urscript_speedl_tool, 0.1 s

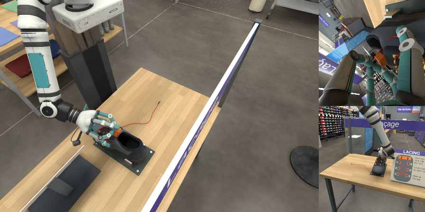R -186 651 364, 90 40 -19, 19 5 98, 2, tips 0 -8 133, 89 -29 145, 3 8 135, -8 4 132, -89 -29 145. Base. Camera 849, 0 80 61, 100 0 0

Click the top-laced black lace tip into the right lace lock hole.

speedl(in_tool([0.000, 0.000, 0.000, 0.00, 0.00, 0.00]), a=5)
rq_move(255)
set_thumb([0.000, 0.000, 0.000])
set_index([0.000, 0.000, 0.000])
set_middle([0.000, 0.000, 0.000])
set_ring([0.000, 0.000, 0.000])
set_little([0.000, 0.000, 0.000])
set_base([0.000, 0.000, 0.00])
